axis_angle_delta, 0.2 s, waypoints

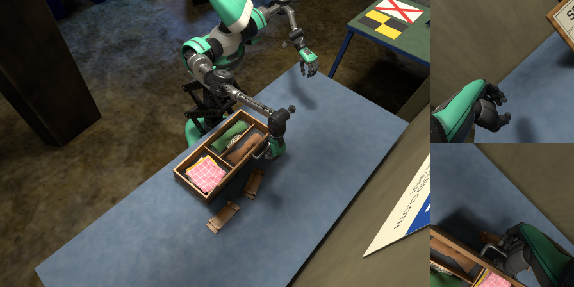R 618 -343 1090, -53 -3 -85, 85 5 -53, 24, tips 15 27 124, 21 67 125, 4 66 125, -13 67 122, -28 69 109. L 450 239 1034, 33 -9 -94, -91 24 -35, 23, tips 15 -28 124, 21 -66 125, 4 -66 125, -13 -66 122, -28 -68 109. Base. Camera 903 -981 2069, -39 42 -82, 72 70 2

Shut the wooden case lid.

right position: 0.0 0.0 -0.2; thumb: 0.0 0.0 0.0; index: 0.0 0.0 0.0; middle: 0.0 0.0 0.0; ring: 0.0 0.0 0.0; little: 0.0 0.0 0.0
left position: 0.0 0.0 0.0; gripper: 2.2; thumb: 0.0 0.0 0.0; index: 0.0 0.0 0.0; middle: 0.0 0.0 0.0; ring: 0.0 -0.1 0.0; little: -0.1 0.0 0.1
base: 0.0 0.0 0.0
